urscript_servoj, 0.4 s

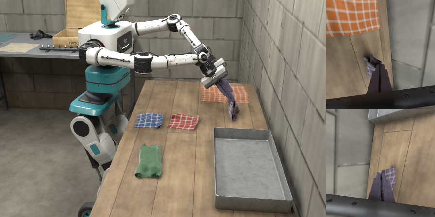R joints 90 15 -94 61 66 -56 -45, 737 -71 120, 62 12 -78, -76 -14 -63, 4. L joints 104 9 -121 67 77 -43 -12, 716 36 119, 65 -11 -75, 76 15 63, 2. Torso joints 336. Base. Camera 914 -1910 876, -25 88 -41, 96 28 0
servoj([1.5688, 0.2642, -1.6398, 1.0691, 1.1454, -0.9732, -0.7896]) # right
rq_move(247) # right
servoj([1.8216, 0.1543, -2.1144, 1.1747, 1.3521, -0.7556, -0.2091]) # left
rq_move(251) # left
set_torso([0.336])
set_base([0.000, 0.000, 0.0000])

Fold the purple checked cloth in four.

servoj([1.5781, 0.3367, -1.6893, 1.2359, 1.1005, -0.9870, -0.6738]) # right
rq_move(245) # right
servoj([1.8593, 0.1684, -2.1674, 1.3068, 1.2883, -0.7462, -0.0595]) # left
set_torso([0.333])
set_base([0.000, 0.000, 0.0003])
